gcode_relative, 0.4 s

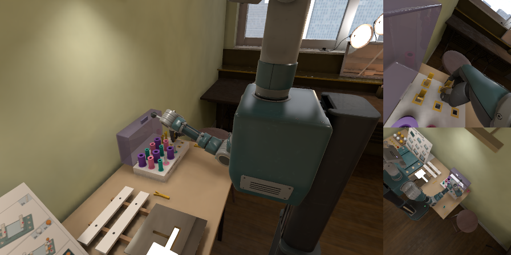R 502 -426 59, 15 -5 -99, -11 -99 3, 9, tips 15 30 125, 15 64 125, 6 43 74, -10 40 66, -21 39 59. Base. Camera 66 455 687, 31 -81 -49, -94 -35 -1

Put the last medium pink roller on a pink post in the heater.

G91 G1 X-7.0 Y-0.5 Z4.6 A0.0 B0.0 C0.2 S9.0
M100 (little) -0.2 -0.1 0.9
